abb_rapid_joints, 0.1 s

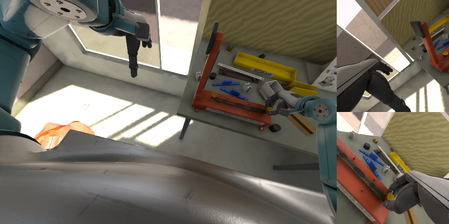R joints 9 37 0 117 30 -79 16, 459 -348 882, -1 -1 -100, 100 -1 -1, 17, tips 17 28 124, 24 59 125, 6 60 124. L joints 81 42 -54 142 63 -115 81, 387 158 1107, 0 0 -100, -100 0 0, 96, tips 15 12 123, 21 -106 124, 4 -106 125. Torso joints 327. Base. Camera 121 15 1361, 42 10 -90, 24 -97 0
T_ROB_R: MoveAbsJ [8.8,36.8,0.0,117.1,29.9,-78.8,16.2], vmax, fine, tool0;
T_ROB_R: g_MoveTo 16.8;
T_ROB_R: Set_thumb [16.9,27.8,124.2];
T_ROB_R: Set_index [24.2,59.4,124.9];
T_ROB_R: Set_middle [6.3,59.9,124.5];
T_ROB_L: MoveAbsJ [80.8,41.7,-53.5,141.7,62.6,-115.2,81.3], vmax, fine, tool0;
T_ROB_L: g_MoveTo 96.0;
T_ROB_L: Set_thumb [15.2,12.0,123.1];
T_ROB_L: Set_index [21.2,-105.7,124.2];
T_ROB_L: Set_middle [4.1,-106.2,125.3];
Set_torso [327.0];
Set_base [0.0,0.0,0.0];

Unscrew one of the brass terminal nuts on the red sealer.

T_ROB_R: MoveAbsJ [11.0,45.5,-1.1,108.2,56.4,-70.9,-13.6], vmax, fine, tool0;
T_ROB_R: g_MoveTo 2.2;
T_ROB_R: Set_thumb [15.9,42.8,119.1];
T_ROB_R: Set_index [22.2,51.4,121.9];
T_ROB_R: Set_middle [5.7,52.9,121.3];
T_ROB_L: MoveAbsJ [80.7,41.7,-53.6,141.7,62.5,-115.1,81.3], vmax, fine, tool0;
